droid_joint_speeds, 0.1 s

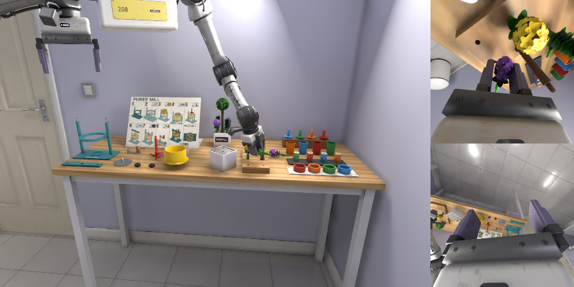R joints 61 43 -65 98 -110 97 -130, 534 -238 477, 0 0 -100, 0 -100 0, 94. L joints -4 26 -16 77 5 -74 40, 320 416 97, -5 35 -94, -38 86 34, 31. Torso joints 749. Base. Camera 1245 -190 503, -87 38 -32, 40 92 -1

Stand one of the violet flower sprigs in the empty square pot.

[0.00, 0.00, 0.00, 0.00, 0.00, 0.00, 0.00, 0.00, 0.25, 0.01, -0.68, 0.15, -0.56, -0.42, -0.54, 0.69, 0.000, 0.000, 0.000, 0.00]
